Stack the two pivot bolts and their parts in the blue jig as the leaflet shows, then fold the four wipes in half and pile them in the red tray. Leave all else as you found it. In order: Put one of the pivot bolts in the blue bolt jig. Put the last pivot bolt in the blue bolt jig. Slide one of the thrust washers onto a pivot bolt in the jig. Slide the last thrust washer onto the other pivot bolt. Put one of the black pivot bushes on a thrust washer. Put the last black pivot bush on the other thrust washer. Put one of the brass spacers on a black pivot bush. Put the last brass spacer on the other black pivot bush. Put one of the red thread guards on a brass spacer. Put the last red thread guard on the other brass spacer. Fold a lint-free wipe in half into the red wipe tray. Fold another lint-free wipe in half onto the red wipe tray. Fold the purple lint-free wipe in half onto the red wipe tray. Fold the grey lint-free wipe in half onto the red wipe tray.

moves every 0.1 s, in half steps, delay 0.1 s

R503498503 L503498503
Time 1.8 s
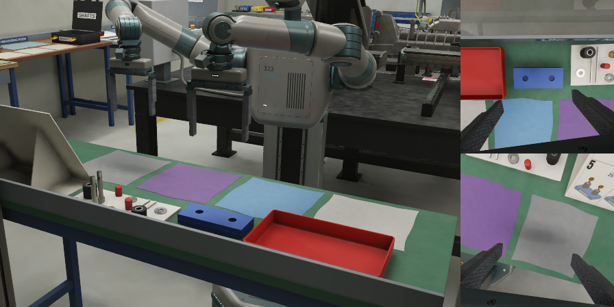C520 R421610654500600500405500532128e402532736 L493599557500600500405500532128e573544587

hold
R500498503
R499496504500502500500
R494496506499506501500
R491494508497508500500
R487494510497510500500
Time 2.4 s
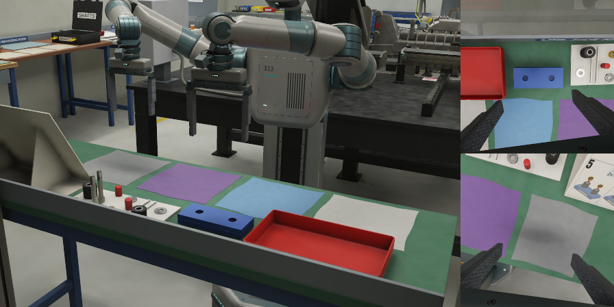C520 R421610654500600500406500533128e402533737 L493599557500600500405500532128e573544587

R484494513497512500500
R482496513499514499500
R479496515499518499500e497516520
R476496518497520497500e498518524
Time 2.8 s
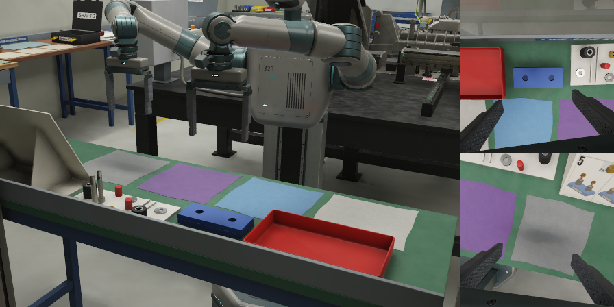C520 R418610656501600498408501539128e401536740 L493599558500600500405500532128e573544587

R473496518496522499500e497524528
R472498520496522499500e496528530
R473500521497524497500e493536530
R473502521497524494500e491540528
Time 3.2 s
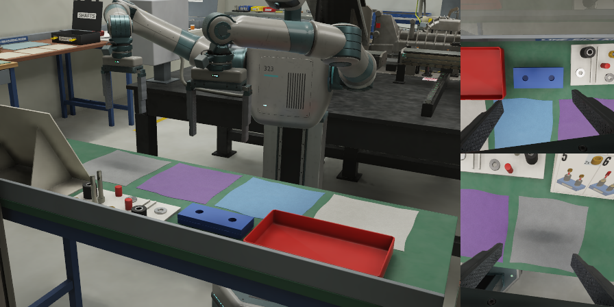C520 R414610658502600496413504549128e400540745 L493599558500600500405500532128e573544587

R473504521497526494500e491546528
R472506520497526494500e490550527
R474508520497528494500e490554524
R476510515497526491500e489556520
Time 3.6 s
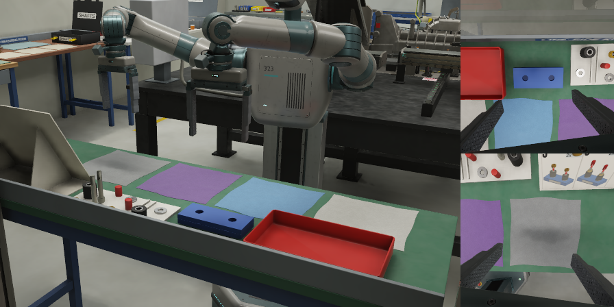C520 R409610661505600494420507560128e399547750 L493599558500600500405500532128e573544587

R480512514497526491500e489558514
R482516510499526490500e487562510
R484518507500526492500e486566503
R486518503500526492500e484570496
